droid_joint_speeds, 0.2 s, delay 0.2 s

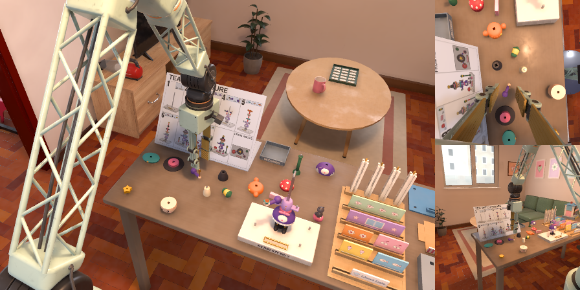R joints 3 31 117 -2 33 102, 687 -41 102, -1 -2 -100, -97 23 1, 50. Torso joints 13. Camera -125 -415 956, 70 27 -66, 38 -92 3

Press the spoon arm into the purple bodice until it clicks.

[-0.02, 0.01, -0.01, 0.00, 0.01, 0.02, 0.72, 0.000]
